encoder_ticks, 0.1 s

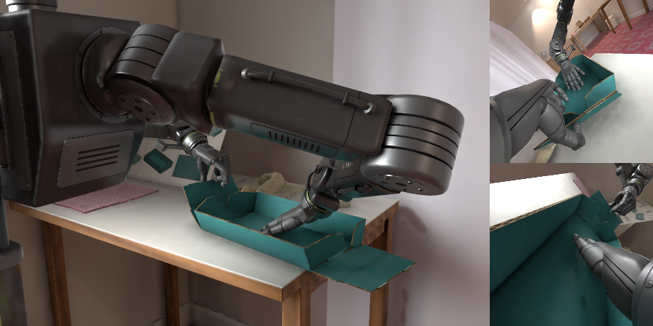R joints 48 71 -76 112 -86 38 130, 420 -225 725, 10 1 -99, 26 97 4, 26, tips 46 87 62, 23 121 80, 4 131 83, -15 121 82, -33 103 71. L joints 69 35 -83 88 119 -53 -65, 484 13 810, -4 -26 -96, 16 95 -27, 28, tips 13 -11 90, 13 -68 92, 5 -37 63, -8 -34 56, -18 -33 50. Torso joints 620. Base. Camera -332 -597 1082, 82 53 -20, 54 -84 -1
2595,2853,1187,3320,1066,2477,3529,26,46,87,62,23,121,80,4,131,83,-15,121,82,-33,103,71,2837,2448,1108,3054,3404,1442,1313,28,13,-11,90,13,-68,92,5,-37,63,-8,-34,56,-18,-33,50,620,0,0,2048

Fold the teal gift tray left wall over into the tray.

2604,2841,1178,3316,1029,2499,3563,11,47,87,62,23,117,85,5,117,97,-15,122,82,-33,103,71,2859,2435,1093,3063,3380,1445,1353,28,13,-12,90,13,-67,92,5,-37,62,-8,-34,56,-17,-33,50,620,0,0,2048
